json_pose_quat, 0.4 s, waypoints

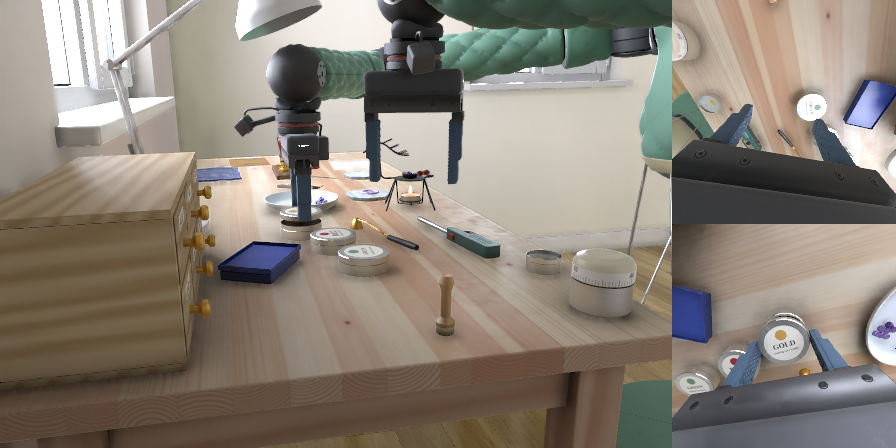R 875 -133 46, 0 0 -100, -17 -98 0, 69. L 803 108 135, -1 0 -100, 80 -60 -1, 84. Camera 1127 711 253, -33 -91 -26, -94 35 -2
{"right": {"position": [0.875, -0.133, 0.046], "rotation": [0.001, -0.996, 0.087, -0.001], "gripper": 0.069}, "left": {"position": [0.803, 0.108, 0.135], "rotation": [0.002, -0.894, -0.449, 0.003], "gripper": 0.084}}

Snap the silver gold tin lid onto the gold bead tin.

{"right": {"position": [0.875, -0.132, 0.046], "rotation": [0.001, -0.996, 0.087, 0.000], "gripper": 0.058}, "left": {"position": [0.802, 0.108, 0.135], "rotation": [0.001, -0.896, -0.444, 0.002]}}
